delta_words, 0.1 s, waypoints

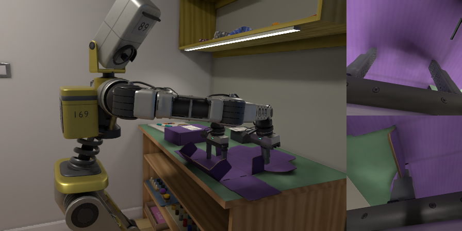R 391 346 959, 18 98 9, -45 0 89, 0. L 203 385 1059, 0 100 0, -44 0 90, 100. Base. Camera 400, 0 17 99, 100 -2 0

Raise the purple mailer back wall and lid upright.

R left 36 up 30 near 18 tipaway 3 tipright 6 open 1 L down 11 away 1 tipaway 0 open 1 B500500500
